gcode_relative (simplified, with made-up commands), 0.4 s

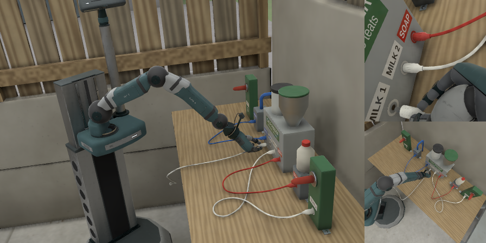R 595 524 875, 12 89 -45, 69 -40 -60, 1, tips 17 36 124, 17 60 125, 7 45 63. Base. Camera 1619 -731 1780, -71 56 -42, 65 75 -11

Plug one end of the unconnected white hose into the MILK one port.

G91 G1 X2.7 Y2.6 Z-0.1 A1.0 B1.5 C-1.5 S0.0
